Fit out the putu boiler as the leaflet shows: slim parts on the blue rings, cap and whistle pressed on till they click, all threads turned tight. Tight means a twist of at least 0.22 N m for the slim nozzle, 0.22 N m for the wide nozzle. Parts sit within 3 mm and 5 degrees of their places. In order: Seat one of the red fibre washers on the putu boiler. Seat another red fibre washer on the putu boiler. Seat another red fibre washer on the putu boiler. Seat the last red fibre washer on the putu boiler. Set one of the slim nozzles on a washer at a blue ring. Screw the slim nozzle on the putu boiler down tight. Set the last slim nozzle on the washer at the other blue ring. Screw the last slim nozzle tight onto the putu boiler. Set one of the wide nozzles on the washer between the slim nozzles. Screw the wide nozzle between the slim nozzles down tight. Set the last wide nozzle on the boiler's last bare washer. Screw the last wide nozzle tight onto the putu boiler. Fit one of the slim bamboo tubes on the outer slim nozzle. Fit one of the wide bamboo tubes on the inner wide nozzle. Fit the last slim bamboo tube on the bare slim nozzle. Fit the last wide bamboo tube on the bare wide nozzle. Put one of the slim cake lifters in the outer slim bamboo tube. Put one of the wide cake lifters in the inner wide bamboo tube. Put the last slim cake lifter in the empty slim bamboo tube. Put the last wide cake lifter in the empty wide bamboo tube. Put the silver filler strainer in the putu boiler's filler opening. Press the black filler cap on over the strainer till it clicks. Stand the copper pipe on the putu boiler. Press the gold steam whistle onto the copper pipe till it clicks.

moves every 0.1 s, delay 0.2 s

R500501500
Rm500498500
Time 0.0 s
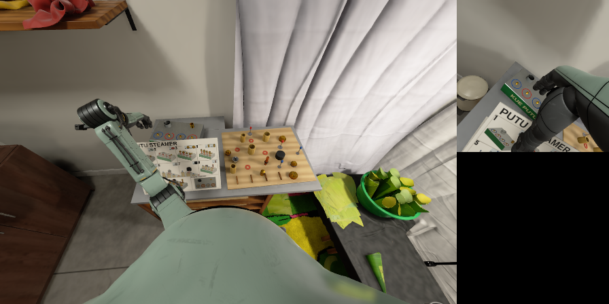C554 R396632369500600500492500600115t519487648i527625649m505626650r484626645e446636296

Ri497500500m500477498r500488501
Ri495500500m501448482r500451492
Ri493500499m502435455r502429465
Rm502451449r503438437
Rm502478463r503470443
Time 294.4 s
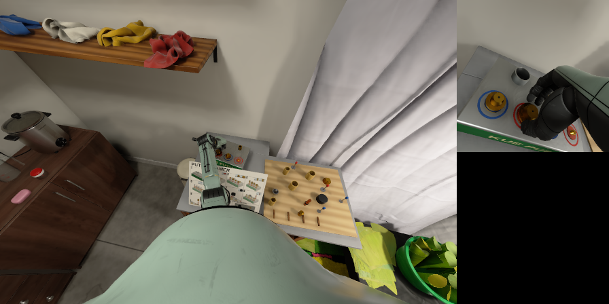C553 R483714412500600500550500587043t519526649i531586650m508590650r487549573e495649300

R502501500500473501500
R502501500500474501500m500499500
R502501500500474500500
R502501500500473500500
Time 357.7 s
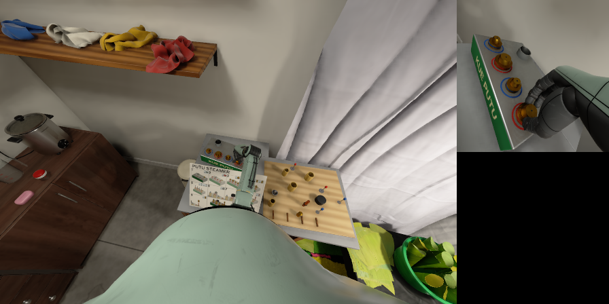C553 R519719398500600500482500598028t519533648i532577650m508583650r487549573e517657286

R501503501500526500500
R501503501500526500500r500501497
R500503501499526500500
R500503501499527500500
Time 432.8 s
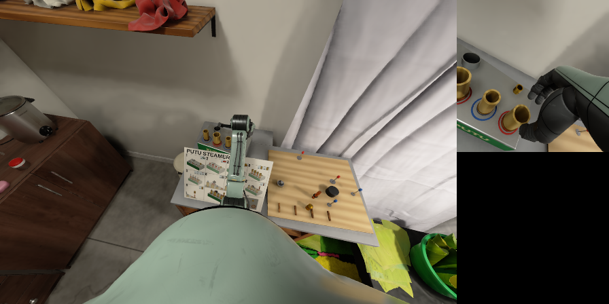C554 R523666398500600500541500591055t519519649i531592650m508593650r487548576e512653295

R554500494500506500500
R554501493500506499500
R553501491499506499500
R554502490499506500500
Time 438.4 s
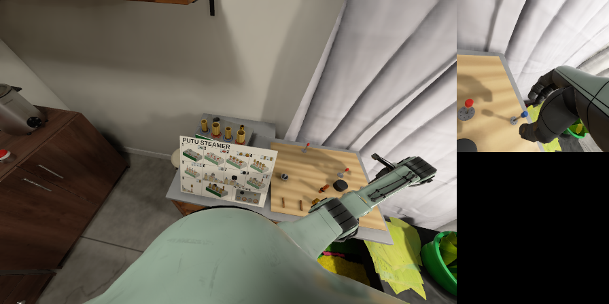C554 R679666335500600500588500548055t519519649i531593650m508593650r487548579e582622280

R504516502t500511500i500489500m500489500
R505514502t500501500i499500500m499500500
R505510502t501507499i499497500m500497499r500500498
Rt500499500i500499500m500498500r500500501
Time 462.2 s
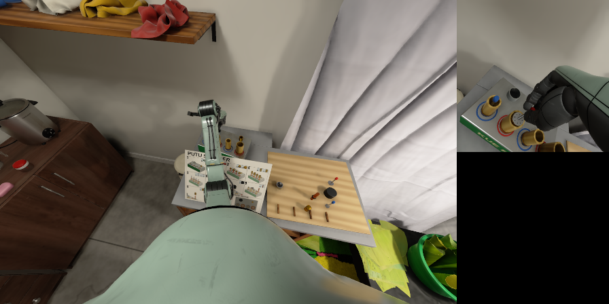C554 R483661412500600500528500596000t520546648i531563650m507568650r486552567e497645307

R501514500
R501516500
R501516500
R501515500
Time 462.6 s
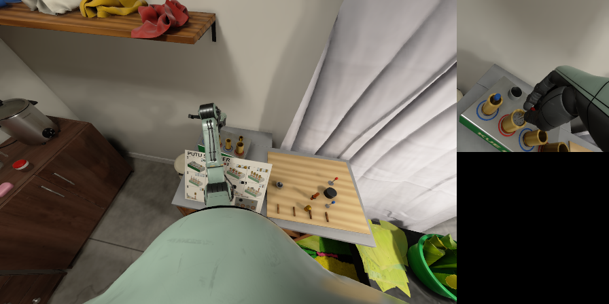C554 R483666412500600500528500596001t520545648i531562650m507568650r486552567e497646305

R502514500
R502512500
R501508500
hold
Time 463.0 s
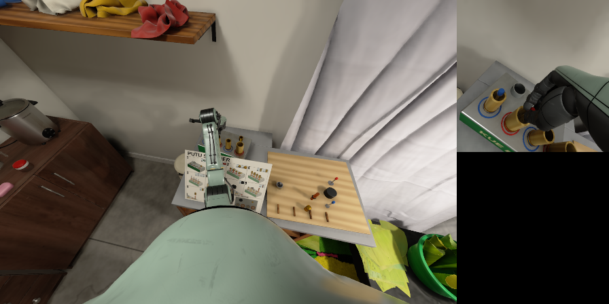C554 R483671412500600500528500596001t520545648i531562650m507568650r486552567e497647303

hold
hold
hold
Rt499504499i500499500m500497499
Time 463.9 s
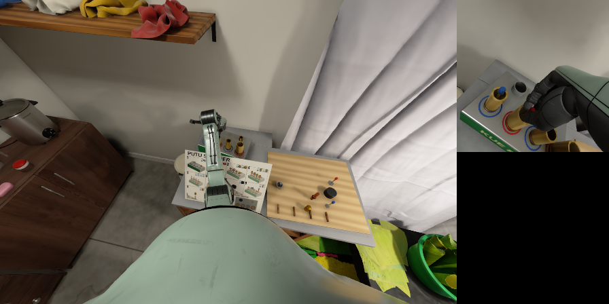C554 R483673412500600500530500596004t520543649i531563650m507569650r486552567e497648303

R502494500t500495500i500506500m500505500r500500501
R504488499t500492500i500514500m500510500r500498505
R510483496t500491500m501509500r501497508
R518482492t500495500m501505500r501497508
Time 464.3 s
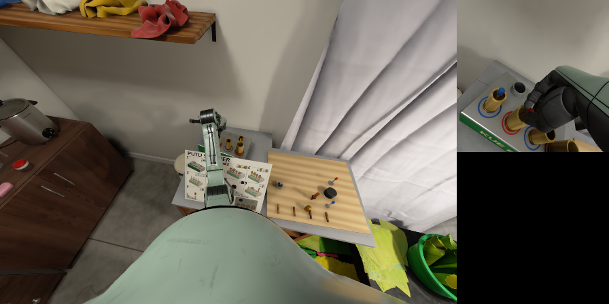C554 R484671412500600500530500595010t520541649i531567650m507572650r486552568e497647303

R529489487500501500500r500499507
R540498481
R547503478r500500503
R549505476
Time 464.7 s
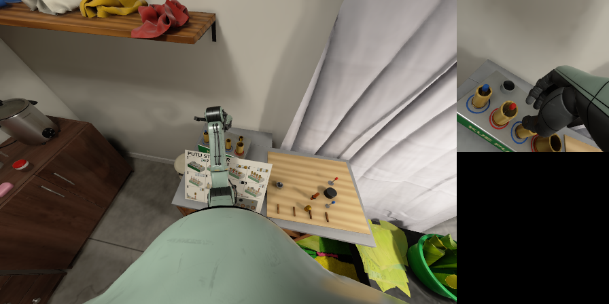C554 R496665406500600501531499595025t520534649i531578650m508579650r486548578e502650300

R549506476499501500500
R549506476
R549506475
R549506474
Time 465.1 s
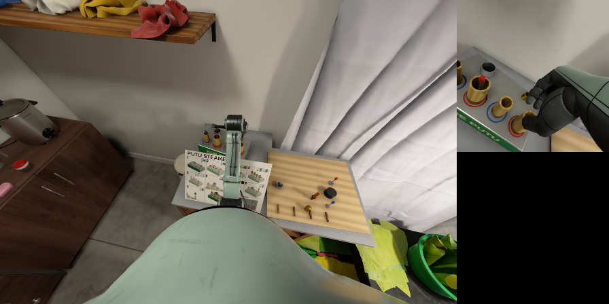C554 R517666395500600501532499595025t520534649i531578650m508579650r487548579e511655292

R549507474
R548508475499501500500
R548509474
R548508474
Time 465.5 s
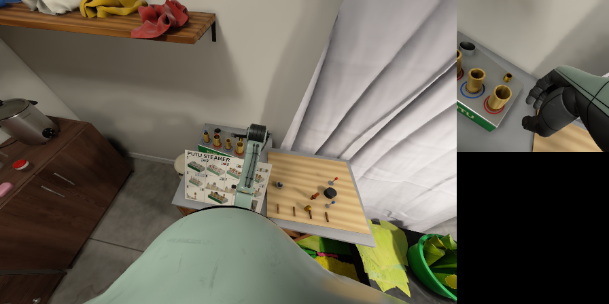C553 R536668385499600501532500595025t520534649i531578650m508579650r487548579e517658285

R547508474
R547508474500501500500
R547509473
R547510472
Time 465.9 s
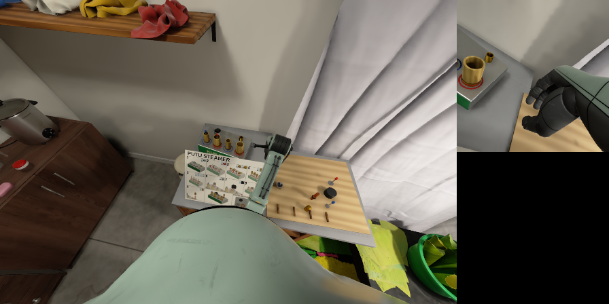C554 R560671371499600501533500594025t520534649i531578650m508579650r487548579e525660277

R547510473
R547510473499501499500
R547509472
R546510472
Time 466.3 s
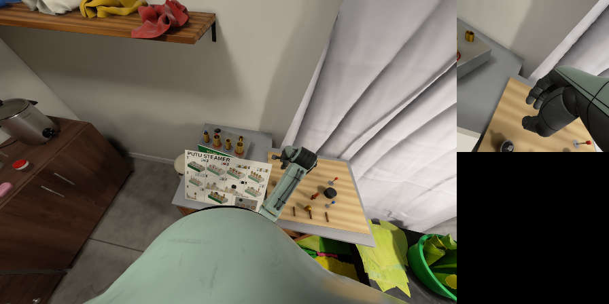C554 R578675360499600501534500594025t520534649i531578650m508579650r487548579e529660273

R546510471500501500500
R546510471
R546510471
R546510471
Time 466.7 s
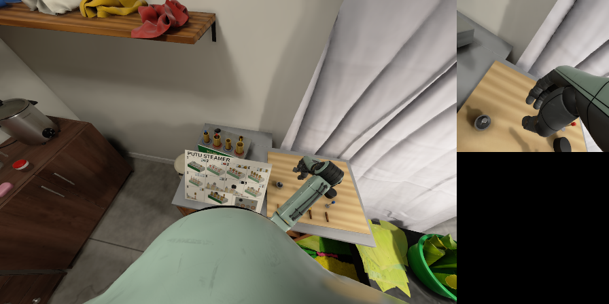C554 R601679346499600501535500594025t520534649i531578650m508579650r487548579e538659268

R546511471499501499500
R546511470
R544513471
R541515473
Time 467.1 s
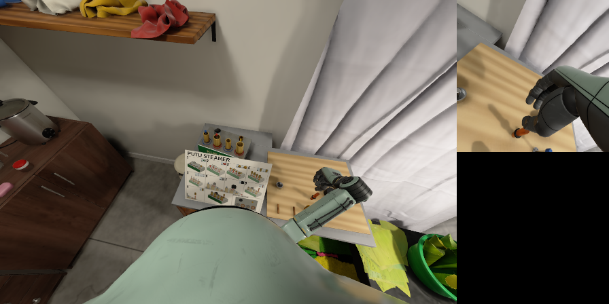C554 R621683332499600500535500594025t520534649i531578650m508579650r487548579e548655265

R536516477500501500500
R529516481
R521513487
R514509492
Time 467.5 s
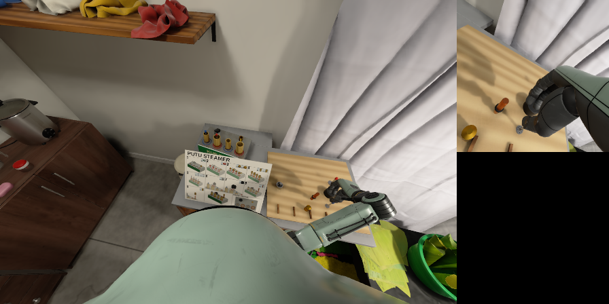C554 R636689321499600500536500593025t520534649i531578650m508579650r487548579e557652263

R508506496
hold
hold
hold
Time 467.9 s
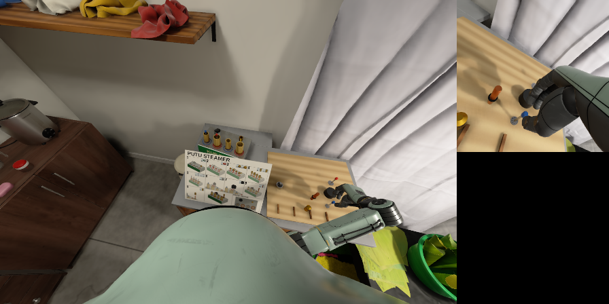C554 R639691319499600500536500593025t520534649i531578650m508579650r487548579e559651262

R503508501500500499500
R503514501
R502516501
R502515501
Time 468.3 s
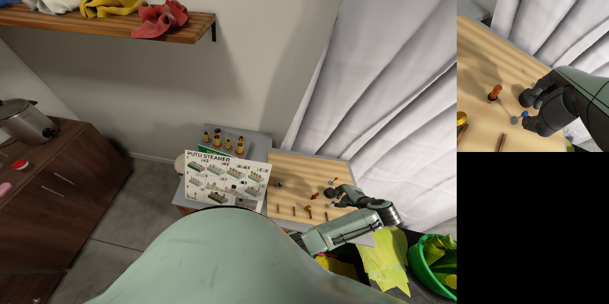C554 R639692319500600500536500593025t520534649i531578650m508579650r487548579e558651262

R502513501
R503510501
hold
hold
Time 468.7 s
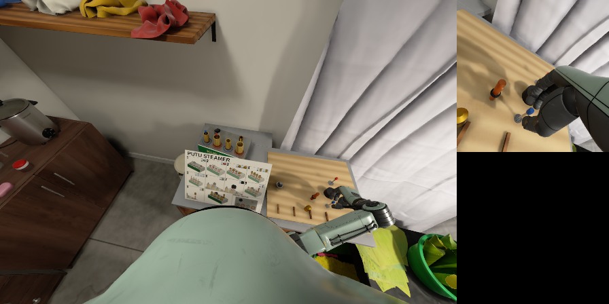C554 R639698319500600500536500593025t520534649i531578650m508579650r487548579e557651262

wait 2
R502503500t500502500i500499500m500498500
Rt500505500i500496500m500495500
Rm500495500
Rt499505500i500496500m500495500
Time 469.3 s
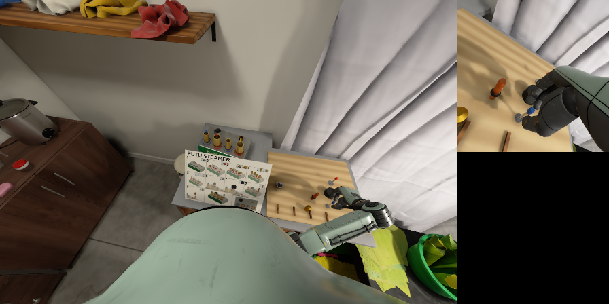C554 R639698319500600500536500593022t520536649i531577650m508577650r487548579e557652261

Rt499504500i500496500m500495500
Rt500504500i500496500m500495500
Rt500505500i500496500m500494500
Rt500505500i500495500m500494500
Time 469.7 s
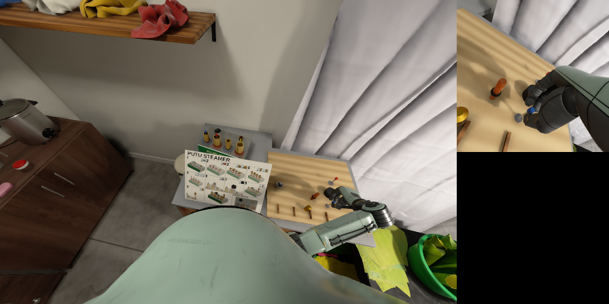C554 R639698319500600500536500593012t519541649i531572650m508571650r487548579e557652261

Rt500505500i500495500m500494500
Rt500499499i500495500m500500499
Rt500504498i499499499m500498498
Rt501509497i499499499m500497498r500501498
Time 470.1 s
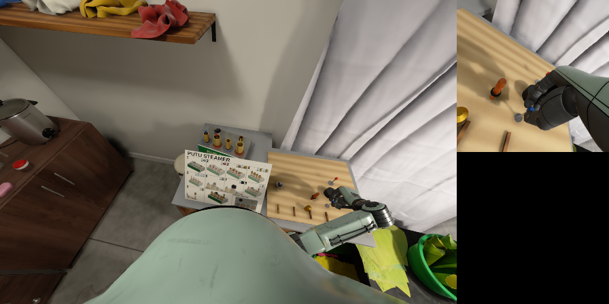C554 R639698319500600500536500593004t520544649i531568650m508566651r487548579e557652261

R503502501r500500496
R502496501t501508498i499498499
R501489502t500506498i499496498r500500497
R498481504r500500497
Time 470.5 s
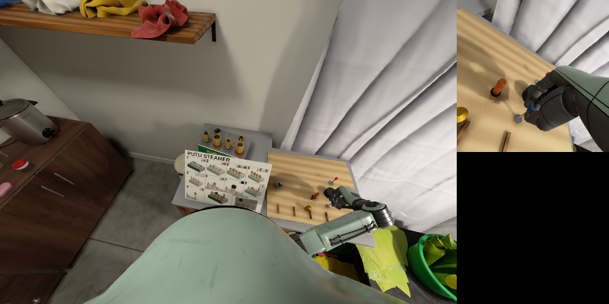C554 R639697319500600500536500593003t520546648i531569650m509566650r487549577e557652261

R494474507i499496499r500500497
R487468512r500500497
R481465516t500508498i499496499m499496498r500501497
R477466519i499495498r500501497
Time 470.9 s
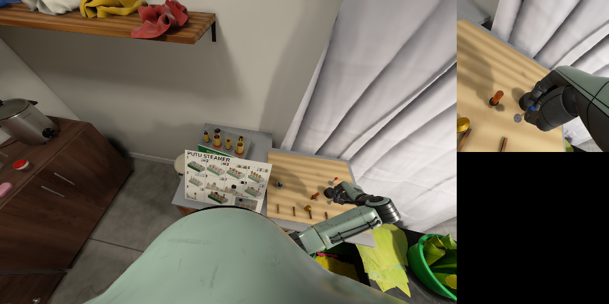C553 R635684322501600500536499593003t520546648i531569650m508566650r487549573e556652263

R474470521t501509497r500501497
R469480524m500496498r500501497
R464488528
R461492530r500502499
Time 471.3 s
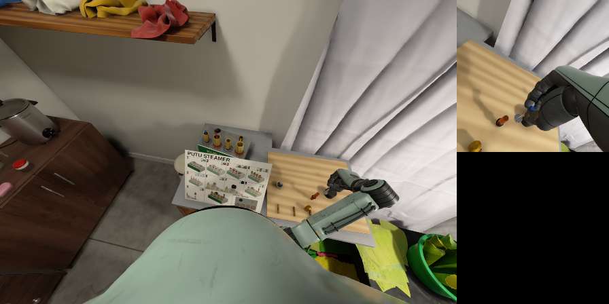C553 R622671331501600500536499593002t520546648i531568650m508565650r487550569e552653267

R460493530
R460495529
R460495529
R460496529
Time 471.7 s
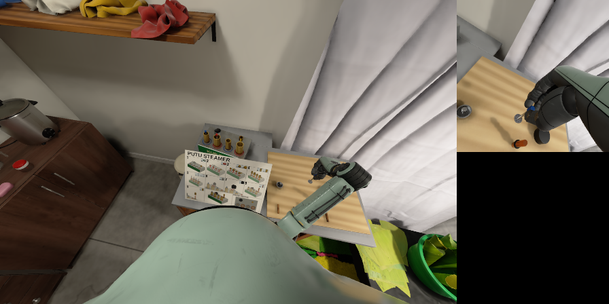C554 R604666344501600500536500593002t520546648i531568650m508565649r487552568e543656271

R460495529
R459495529
R458495529
R458495528
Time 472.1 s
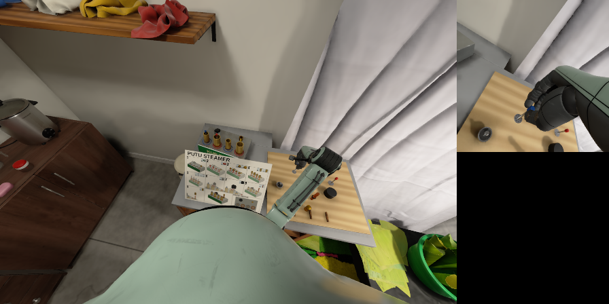C554 R587664355501600500536500593002t520546648i531568650m508565649r487552568e538657274

R459495528
R458494528
R458494528
R458495527
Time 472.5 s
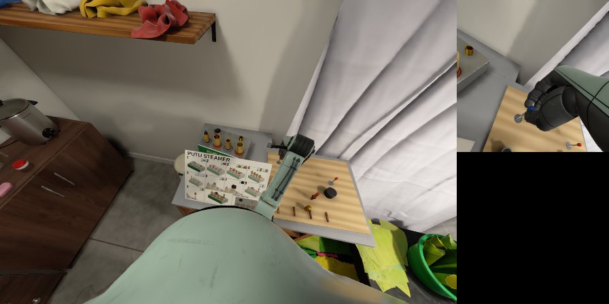C554 R565660369501600500537500593002t520546648i531568650m508565649r487552568e529657281

R457495527
R457495527t500508498r500500499
R457495526
R457495526
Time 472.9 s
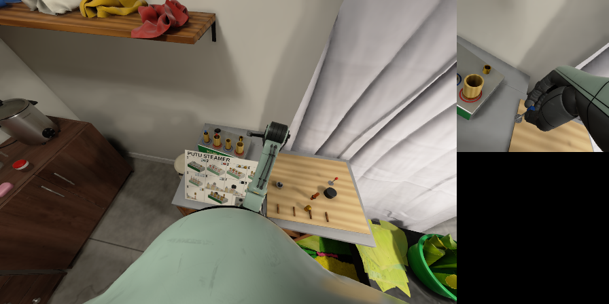C554 R545657380501600500536500593002t520546648i531568650m508565649r487552568e522655288

R457495526
R456498525
R456500525
R458504524
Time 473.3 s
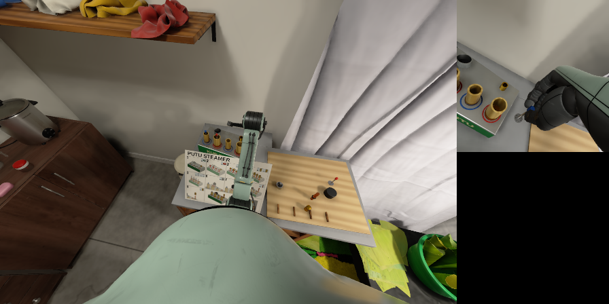C554 R525655391500600500536500593002t520546648i531568650m508565649r487552567e514652296

R461508522
R467511518
R474510515
R482508511
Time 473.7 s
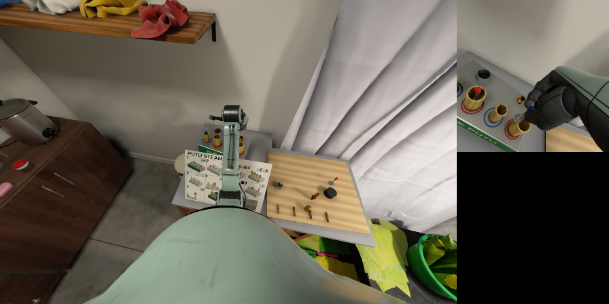C554 R507658401501600500536500593002t520546648i531568650m508565649r487552567e507650301

R488506507t499507498m500497499
R495504503t499506498m500498499
Ri499496499
Rt500505498m500498499r500500501
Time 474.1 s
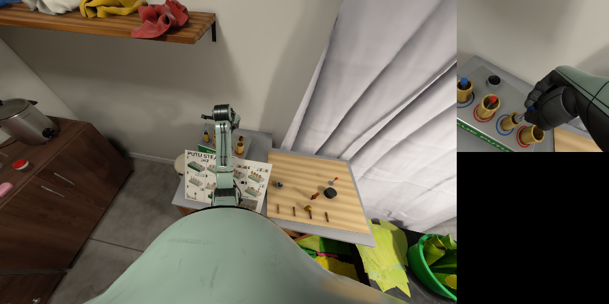C554 R501660404501600500536500593002t519546648i531568649m508566650r487552567e504649302

hold
hold
hold
hold
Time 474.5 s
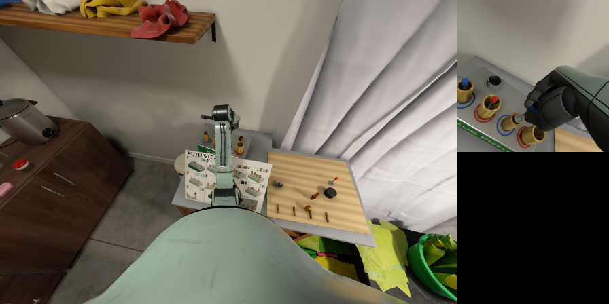C554 R501660404500600500536500593002t519546648i531568650m508566650r487552568e504649302

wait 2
R502503501
R503505502500500501500
R503507502
R502508501
R501511500
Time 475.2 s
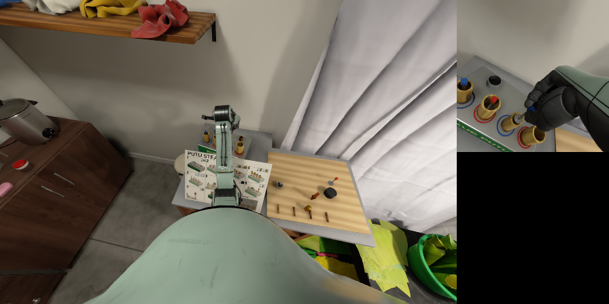C554 R502661405500600500536500593002t519546648i531568650m508566650r487552568e504649301

R501514500
R501516501
R501516501
R501516500
